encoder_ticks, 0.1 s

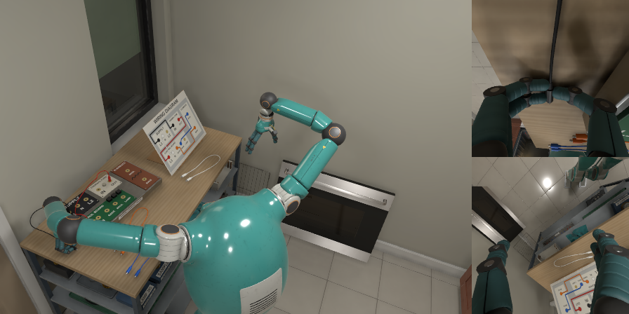R joints 7 127 26 108 -48 96 122, 318 -355 329, 0 0 -100, 0 100 0, 126, tips 0 -75 146, 12 74 147, -12 74 147. L joints 83 77 -101 65 -64 77 -61, 439 512 -1, -23 -7 -97, 51 -86 -6, 5, tips 0 11 128, 12 -9 128, -12 -12 130. Torso joints 478. Base. Camera -722 527 1386, 62 -44 -64, -53 -84 7
2127,3491,2340,3282,1497,3136,3438,126,0,-75,146,12,74,147,-12,74,147,2997,2929,900,2793,1319,2923,1356,5,0,11,128,12,-9,128,-12,-12,130,478,0,0,2048

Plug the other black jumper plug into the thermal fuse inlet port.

2127,3492,2341,3282,1498,3136,3438,126,0,-75,146,12,74,147,-12,74,147,2995,2927,899,2791,1320,2922,1354,0,0,-4,118,12,1,123,-12,3,122,478,0,0,2048
